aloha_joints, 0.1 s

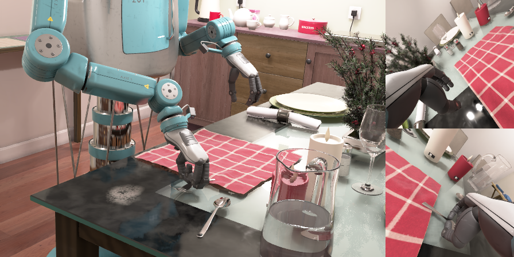R joints 30 34 -63 92 2 -65 80, 457 -210 0, -1 0 -100, 96 -27 -1, 0, tips 18 35 106, 19 55 108, 7 44 66. L joints -13 14 -14 134 -4 -79 20, 341 197 118, 0 0 -100, -100 -1 0, 38, tips 15 -21 124, 21 -73 125, 4 -73 125. Torso joints 369. Base. Camera 1064 -1104 490, -54 79 -30, 81 58 6
[-0.224, 0.237, -0.248, 2.343, -0.074, -1.378, 0.356, 0.39, 0.015, -0.021, 0.124, 0.021, -0.073, 0.125, 0.004, -0.073, 0.125, 0.523, 0.601, -1.107, 1.602, 0.029, -1.140, 1.394, 0.00, 0.018, 0.035, 0.106, 0.019, 0.055, 0.108, 0.007, 0.044, 0.066, 0.369, 0.000, 0.000, 0.000]

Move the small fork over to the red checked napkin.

[-0.224, 0.237, -0.248, 2.344, -0.074, -1.378, 0.356, 0.39, 0.016, -0.021, 0.124, 0.021, -0.073, 0.126, 0.004, -0.073, 0.125, 0.532, 0.626, -1.091, 1.677, 0.054, -1.196, 1.375, 0.00, 0.018, 0.036, 0.105, 0.020, 0.052, 0.106, 0.007, 0.044, 0.066, 0.369, 0.000, 0.000, 0.000]
